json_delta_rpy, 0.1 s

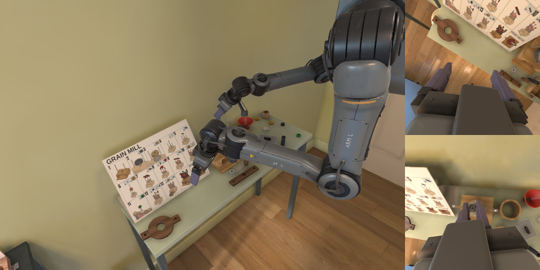R 558 -80 268, 59 -3 -81, -5 -100 0, 18. L 436 270 250, 32 2 -95, 6 -100 0, 94. Base. Camera 24 796 908, 48 -65 -59, -84 -53 -9

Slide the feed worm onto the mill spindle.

{"right": {"position": {"x": 0.1, "y": -0.2, "z": -2.2}, "grip": 0.09}}
